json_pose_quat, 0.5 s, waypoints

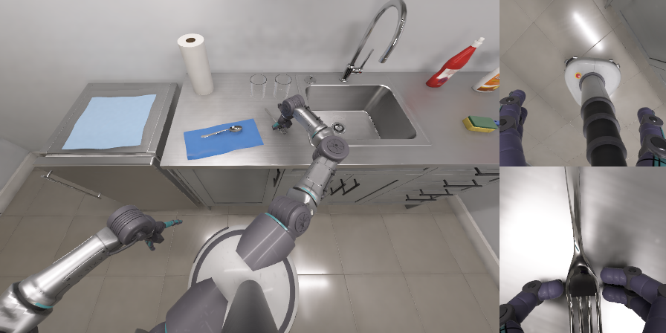R 299 -520 1, 26 -9 -96, -33 -94 0, 26, tips 0 -19 84, 8 17 84, -8 18 84. L 250 89 52, 0 0 -100, 0 -100 0, 83, tips 0 50 96, 8 -49 97, -8 -49 97. Camera 26 -46 594, 33 -34 -88, -71 -70 0
{"right": {"position": [0.299, -0.520, 0.001], "rotation": [0.023, 0.976, -0.165, 0.137], "gripper": 0.026, "thumb": [0.000, -0.019, 0.084], "index": [0.008, 0.017, 0.084], "middle": [-0.008, 0.018, 0.084]}, "left": {"position": [0.250, 0.089, 0.052], "rotation": [0.000, -1.000, 0.000, 0.000], "gripper": 0.083, "thumb": [0.000, 0.050, 0.096], "index": [0.008, -0.049, 0.097], "middle": [-0.008, -0.049, 0.097]}}

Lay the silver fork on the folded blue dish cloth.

{"right": {"position": [0.299, -0.520, 0.000], "rotation": [0.022, 0.976, -0.166, 0.137], "gripper": 0.003, "thumb": [0.000, -0.011, 0.081], "index": [0.008, 0.008, 0.082], "middle": [-0.008, 0.010, 0.082]}, "left": {"position": [0.249, 0.089, 0.053], "rotation": [0.000, -1.000, -0.001, -0.001]}}
